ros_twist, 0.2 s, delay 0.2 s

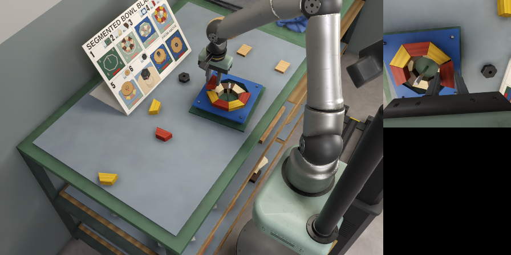R 485 -156 99, 3 2 -100, 99 13 3, 29. Camera -18 739 1162, 34 -50 -80, -84 -55 -1

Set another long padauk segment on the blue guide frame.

twist: {linear: {x: -0.007, y: 0.001, z: -0.036}, angular: {x: 0.00, y: 0.00, z: 0.00}}
gripper: {position: 0.018}
